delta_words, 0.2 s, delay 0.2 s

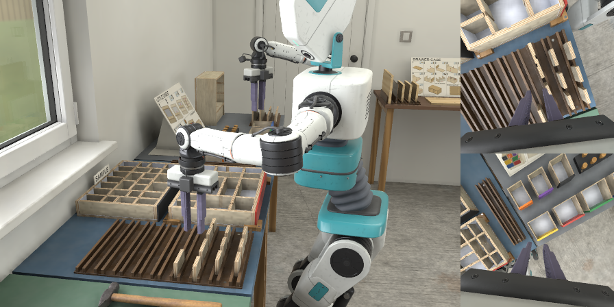R 117 427 1895, 0 100 0, 73 0 68, 30. L -97 587 1126, 1 100 1, 92 0 -39, 30. Base. Camera 666, 0 32 95, 100 0 0

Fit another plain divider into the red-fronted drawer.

R tipaway 0 L left 31 down 6 near 83 ccw 13 B500500500
